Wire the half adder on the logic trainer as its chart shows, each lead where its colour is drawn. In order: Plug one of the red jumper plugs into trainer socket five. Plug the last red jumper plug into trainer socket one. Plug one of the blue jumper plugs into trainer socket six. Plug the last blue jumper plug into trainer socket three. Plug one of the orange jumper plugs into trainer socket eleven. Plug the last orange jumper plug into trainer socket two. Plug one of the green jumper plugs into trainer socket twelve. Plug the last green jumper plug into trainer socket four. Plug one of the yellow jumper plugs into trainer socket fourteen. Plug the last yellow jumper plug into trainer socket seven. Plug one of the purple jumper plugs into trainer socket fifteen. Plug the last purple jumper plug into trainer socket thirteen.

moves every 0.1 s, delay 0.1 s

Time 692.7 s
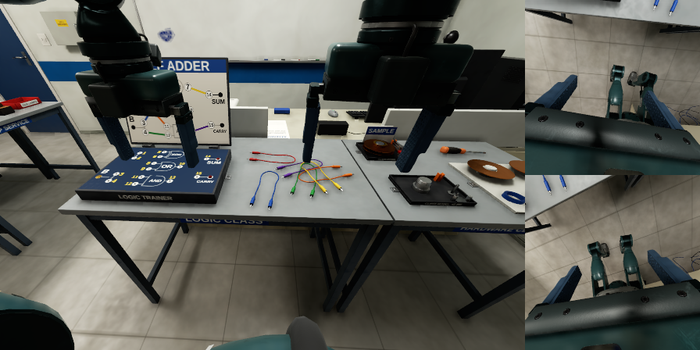C536 R531535305500600500598500482110e597494272 L458542318500600500599500483110e396491275 E511537

hold
R500498500 L500498500
R500492500e500492500 L500492500e500492500
R500484500e500483500 L500484500e500483500
R500478500e500478500 L500478500e500478500
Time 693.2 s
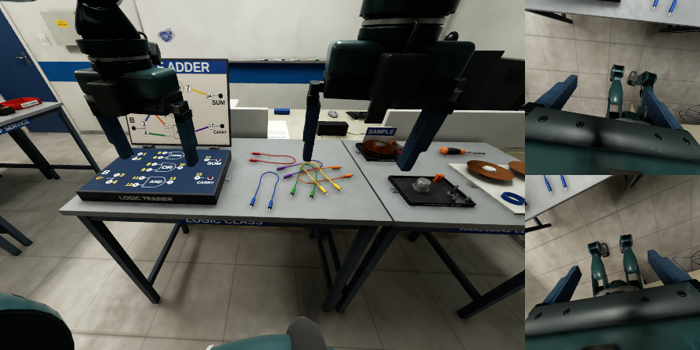C536 R531534305500600500598500482110e597493272 L458541318500600500599500483110e396491275 E511537

R500474500e499477500 L500474500e501477499
R500475500e499478500 L500475500e501478499
R500478500e500479500 L500478500e500479500
R500479500e500479500 L500479500e500479500
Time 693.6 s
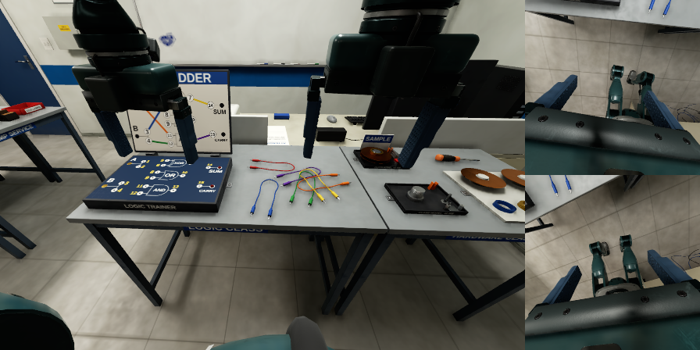C536 R531533305500600500598500482110e597494272 L458540318500600500599500483110e396491275 E511537

R500480500e500480500 L500480500e500480500
R500481500e500480500 L500481500e500480500
R500481500e500480500 L500481500e500480500
R500483500e501481500 L500483500e500481501
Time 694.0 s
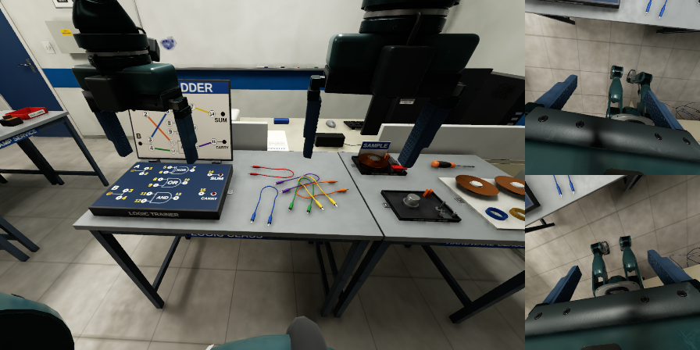C536 R531533305500600500598500482110e597493272 L458540318500600500599500483110e396490275 E511537

R500487500e502482501 L500487500e499482501
L500494500
hold
hold
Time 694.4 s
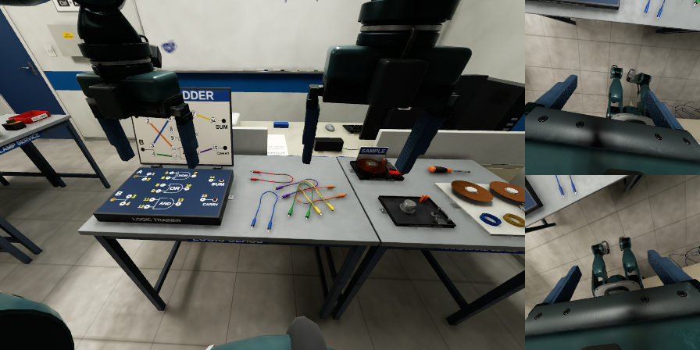C536 R531535305500600500598500482110e597494272 L458542318500600500599500483110e396491275 E511537

hold
hold
R507509505498505501460 L496505501500504500500
R516520510495511501460 L492510502500508500500
R523529515492517502460 L490515502500512500500
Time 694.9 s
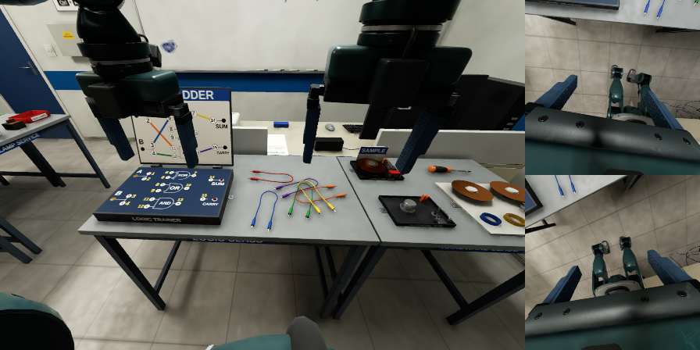C536 R534538307499600498597500476104e599496273 L457543319500600500598500479110e394492276 E511537

R527534518491520504460 L488518502500514500500
R529538519491521505460e520523500 L486520503500515500500
R530538519491521505500 L486519503500516500500
R530538519492521506500 L485520503500516500500
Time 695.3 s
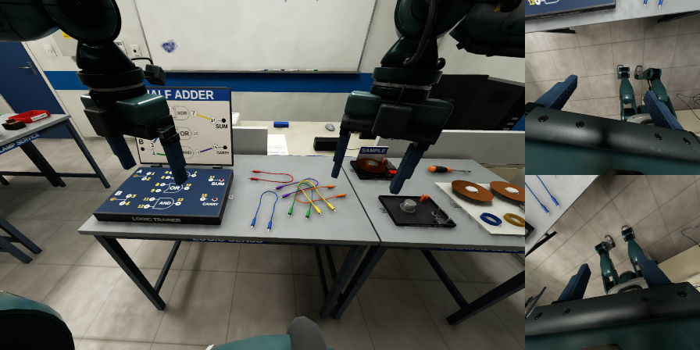C536 R545553314491598485586500449068e608506273 L451551320500600500591500459110e389499276 E511537

R530538520492522506500 L486520503500515500500
R529537520493521507500 L487519503500515500500
R530538520494521508500e515524496 L486519503500516500500
R530537520495521508500 L486519503500515500500
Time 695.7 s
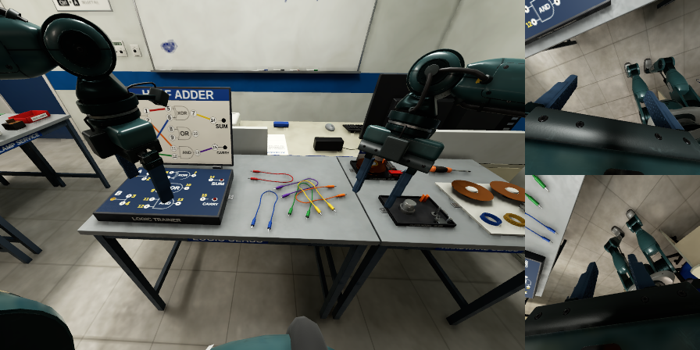C536 R558570323475595479565500424050e615518272 L445560321500600500579500439110e383507276 E511537

R530537520495521508500 L486519503500515500500
R530538520495521509500 L486519504500515500500
R529537519496521509500 L487519504500515500500
R523528515498517507500 L490515503501512500500
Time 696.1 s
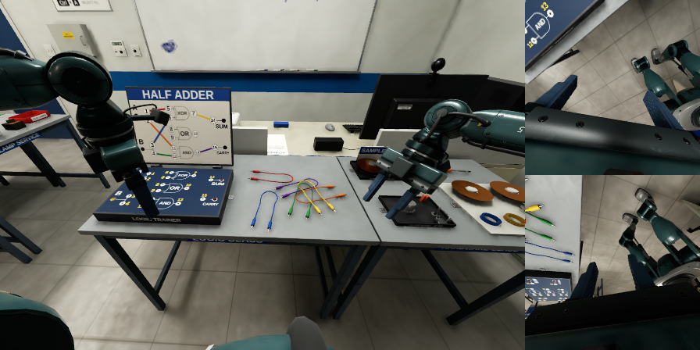C536 R573589332454587483534500406050e620530270 L438569322500600500560499420110e379515275 E511537

R516519510499511505500 L493510502501508500500
R508509505500505502500
L499501500
R500500500
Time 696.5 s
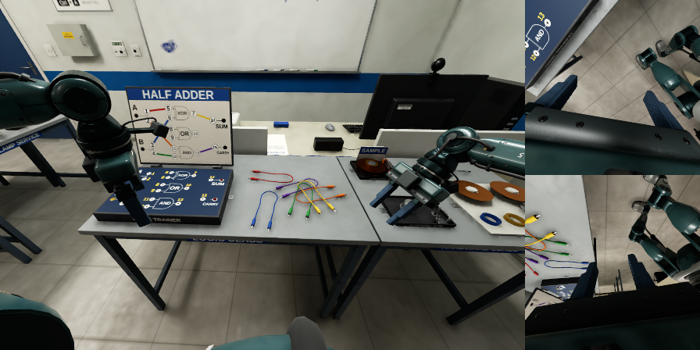C536 R577594335449585488524500403050e621534270 L436572323500600500554500416110e378517274 E511537

R500500500500500500500
hold
hold
B504503503
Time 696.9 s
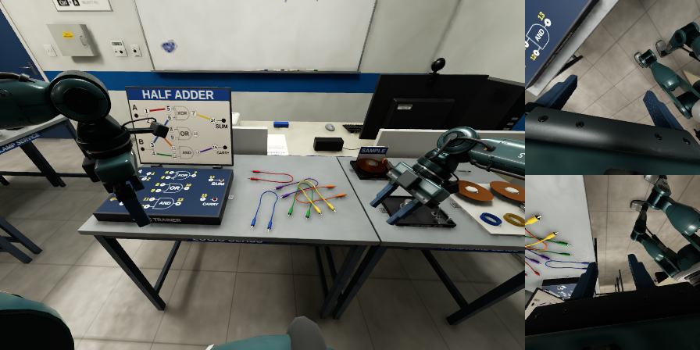C536 R578594335449585488523500403050e621534270 L436572323500600500554500416110e378517274 E511537

B510508509
R499500501 B517513515
B524519521
B530524526
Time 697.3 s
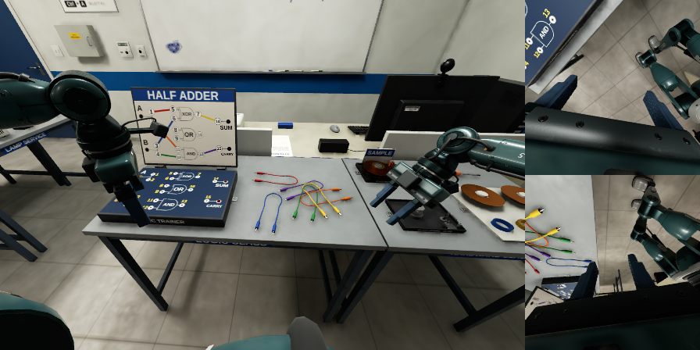C536 R577594335449585488524500403050e620534273 L436572323500600501554500416110e376517275 E511537

B534528530
B538531533
B542534537
B544536539
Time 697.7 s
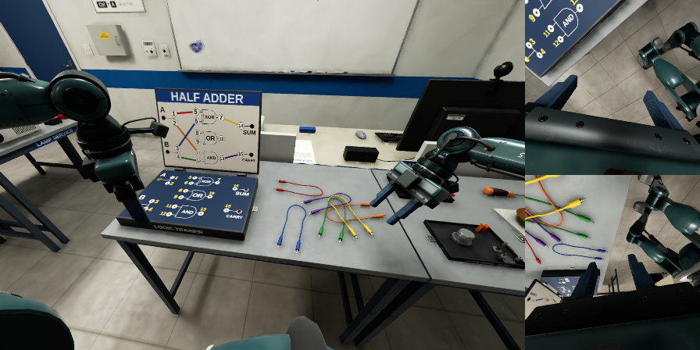C536 R577594335449585488524500403050e619534275 L436572323500600501554500416110e376517275 E511537

B545537540
B545537540
B544537539
B542535537
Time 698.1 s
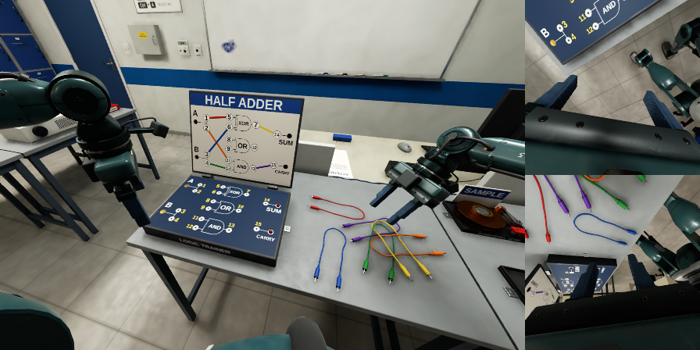C536 R577594335449585488524500403050e619534274 L436572323500600500554500416110e376517275 E511537

B539533535
B536529532
B531525527
B526520523
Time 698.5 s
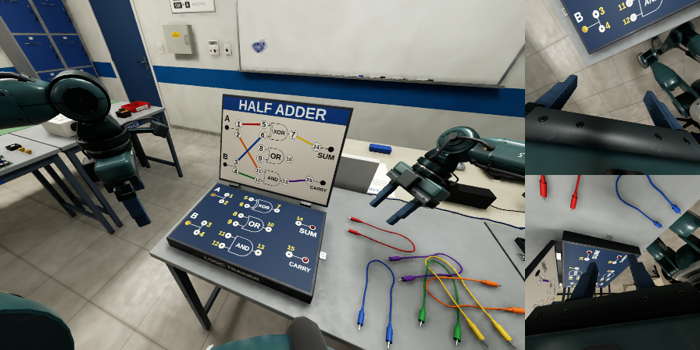C536 R577594335449585487524500403050e621534270 L436572323501600500554500416110e378517274 E511537

B519515517
B512510511
hold
hold
